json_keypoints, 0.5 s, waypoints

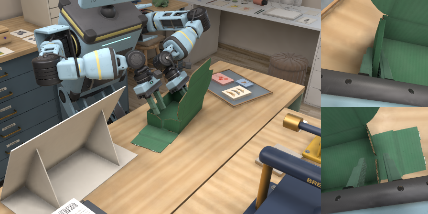R 606 -149 96, 47 15 -87, 28 -96 -1, 35. L 570 76 28, 62 21 -76, 28 -96 -4, 10. Base. Camera 1446 -962 808, -61 60 -52, 70 72 0
{"right": {"points": [549.9, -166.9, 200.7, 598.2, -122.5, 96.6, 613.7, -175.4, 95.8]}, "left": {"points": [495.4, 50.5, 119.0, 573.8, 61.4, 27.6, 565.5, 89.7, 28.7]}, "base": [0.0, 0.0, 0.000]}

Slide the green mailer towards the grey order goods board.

{"right": {"points": [544.9, -165.7, 222.6, 558.5, -125.8, 106.9, 565.9, -180.3, 102.2]}, "left": {"points": [471.5, 143.3, 112.4, 552.1, 144.8, 22.4, 548.8, 171.6, 24.0]}}
